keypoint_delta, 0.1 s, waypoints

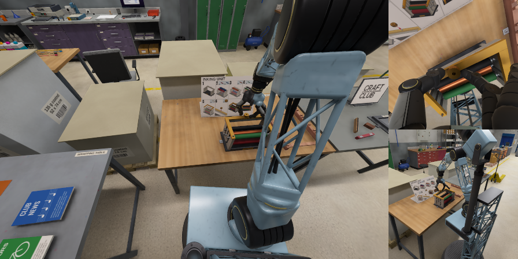R 336 595 592, 2 100 -1, 90 -2 -43, 37, tips 0 -31 176, 30 124 157, 0 29 178, -30 124 158. Base. Head 3 52. Camera 769, 0 79 62, 100 0 0

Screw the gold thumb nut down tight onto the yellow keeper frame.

R500500499495500470506499534t500500500i500500500m500500500r500501499 B500500500 E502501
